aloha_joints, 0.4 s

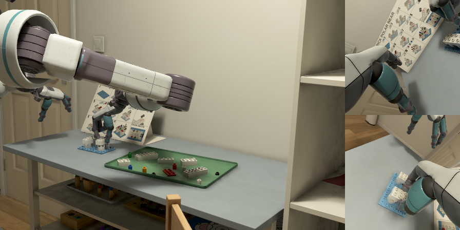R joints 90 52 -79 106 91 -51 -34, 654 -122 57, 0 0 -100, 20 98 0, 12, tips 21 37 153, 23 82 154, 9 56 79. L joints 77 52 -67 129 13 -74 40, 679 148 142, 40 26 -88, -84 48 -24, 119, tips 22 14 152, 30 -130 154, 6 -130 154. Torso joints 429. Camera -1048 -1081 567, 92 34 -20, 35 -94 3
[1.341, 0.907, -1.164, 2.259, 0.224, -1.288, 0.693, 1.00, 0.022, 0.014, 0.152, 0.030, -0.130, 0.154, 0.006, -0.130, 0.154, 1.578, 0.912, -1.380, 1.846, 1.581, -0.899, -0.585, 0.10, 0.021, 0.037, 0.153, 0.023, 0.082, 0.154, 0.009, 0.056, 0.079, 0.429]

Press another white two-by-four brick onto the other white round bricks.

[1.341, 0.908, -1.164, 2.258, 0.225, -1.287, 0.693, 1.00, 0.022, 0.014, 0.152, 0.030, -0.130, 0.154, 0.006, -0.130, 0.154, 1.564, 0.926, -1.374, 1.852, 1.578, -0.871, -0.574, 0.00, 0.025, 0.065, 0.143, 0.028, 0.055, 0.145, 0.009, 0.056, 0.079, 0.429]
